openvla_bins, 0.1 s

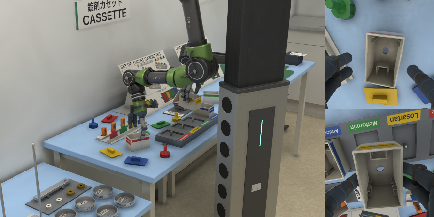R 136 -57 2160, -9 92 39, -61 26 -75, 53, tips 0 -34 145, 12 36 147, -12 36 147. L -111 97 1973, -9 87 49, 47 47 -75, 82, tips 0 50 146, 12 -49 147, -12 -49 147. Base. Camera 860, 0 -94 -35

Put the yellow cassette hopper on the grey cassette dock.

122 141 123 127 127 121 77 128 128 128 128 128 128 128 128 128 128 128 128 128 128 128 166 128 128 128 128 128 128 128 128 128 128 128 128
